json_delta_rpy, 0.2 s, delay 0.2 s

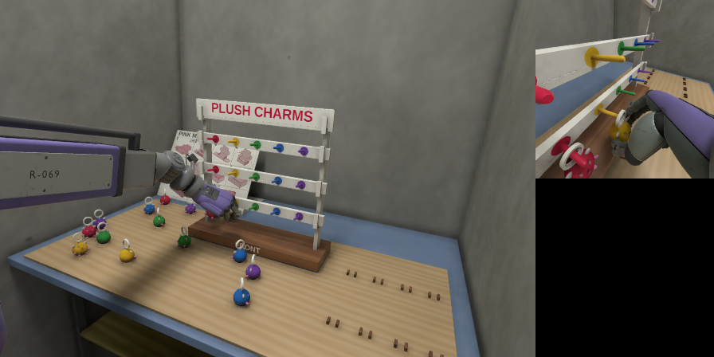R 733 23 120, 51 13 -85, 24 -97 -1, 31, tips 15 24 122, 24 70 123, 6 69 123, -8 28 65, -17 31 56. Base. Camera 16 -500 515, 84 46 -30, 49 -87 4

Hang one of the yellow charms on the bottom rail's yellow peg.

{"arm": {"position": {"x": 8.4, "y": 1.2, "z": -4.1}, "rotation": {"roll": 0.1, "pitch": 0.2, "yaw": -0.2}, "grip": 0.18}}
